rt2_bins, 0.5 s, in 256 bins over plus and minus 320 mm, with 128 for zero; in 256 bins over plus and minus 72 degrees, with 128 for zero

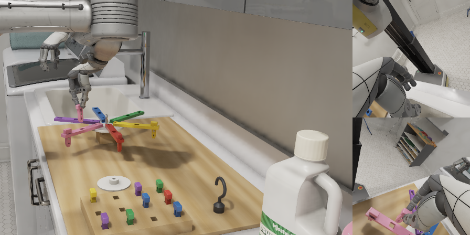R 449 -5 165, 0 0 -100, -45 89 0, 2, tips 16 38 134, 18 62 136, 7 49 68, -11 47 60. L 444 486 186, 0 0 -100, 73 68 0, 38, tips 14 -23 134, 26 -77 136, 7 -77 136, -11 -43 71. Base. Camera 146 -1330 541, 42 86 -30, 90 -42 4

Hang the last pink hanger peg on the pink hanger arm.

0 130 124 123 133 131 126 255 128 128 128 128 128 128 128 128 128 128 128 128 128 128 128 128 128 128 162 128 128 128 128 128 128 128 128 128 128 128 128 128 128 128
